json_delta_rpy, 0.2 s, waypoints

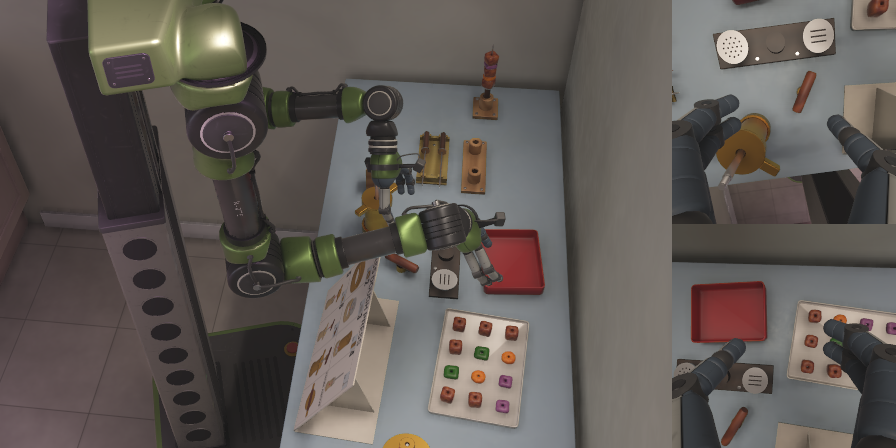R 552 -180 944, 49 -8 -87, -17 -99 0, 74, tips 0 -46 145, 12 45 147, -12 45 146. L 412 19 923, 23 -13 -96, -50 -86 0, 83, tips 0 51 145, 12 -50 147, -12 -49 147. Base. Camera 89 -1247 2409, 9 64 -76, 98 -18 -3

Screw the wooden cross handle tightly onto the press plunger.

{"right": {"position": {"x": 0.0, "y": 0.1, "z": 0.0}, "thumb": {"thumb_x": 0.0, "thumb_y": -0.1, "thumb_z": -0.3}, "index": {"index_x": 0.0, "index_y": 0.2, "index_z": 0.3}}, "left": {"position": {"x": -2.6, "y": -27.0, "z": -53.1}, "rotation": {"roll": -2.3, "pitch": -3.9, "yaw": -10.4}, "thumb": {"thumb_x": 0.0, "thumb_y": -0.4, "thumb_z": -0.5}, "index": {"index_x": 0.0, "index_y": -0.2, "index_z": -0.5}, "middle": {"middle_x": 0.0, "middle_y": -0.1, "middle_z": -0.1}}}
